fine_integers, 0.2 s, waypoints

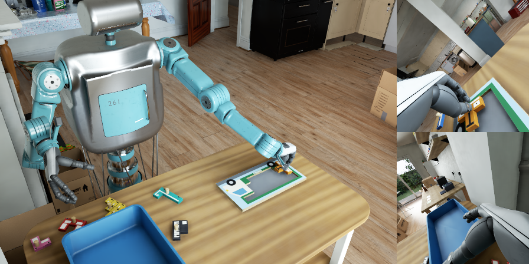R 465 -283 1023, 53 67 -52, 66 -71 -23, 96, tips 15 -12 123, 21 106 124, 4 106 125. L 583 475 843, -15 24 -96, 11 -96 -26, 4, tips 16 -37 125, 21 -52 124, 4 -59 125. Base. Camera 1310 -431 1706, -70 47 -54, 55 83 0
46483,-28276,102284,-22389,-7232,-10991,9600,1501,-1199,12308,2122,10561,12426,403,10631,12533,58273,47516,84271,-28721,-1881,1944,380,1561,-3702,12480,2102,-5223,12440,443,-5942,12546,0,0,0

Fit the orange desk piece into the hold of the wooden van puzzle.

46479,-28268,102287,-22390,-7234,-10991,9600,1500,-1198,12309,2123,10560,12426,403,10630,12534,58364,47580,84956,-28720,-1878,1918,0,1411,-3973,12403,2096,-5168,12419,384,-5518,12340,1,0,0
